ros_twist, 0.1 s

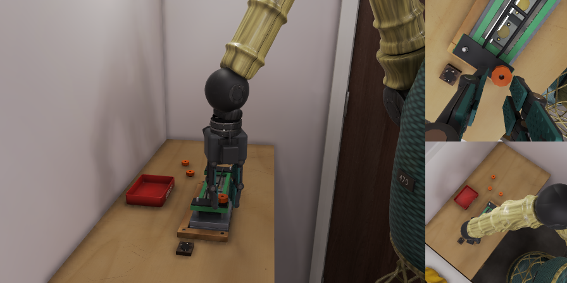R 566 -49 985, 1 0 -100, -99 -13 -1, 32. Camera 631 663 1364, -5 -94 -34, -100 5 1

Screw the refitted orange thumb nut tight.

twist: {linear: {x: -0.038, y: -0.022, z: 0.006}, angular: {x: -0.09, y: -0.03, z: 2.23}}
gripper: {position: 0.032}
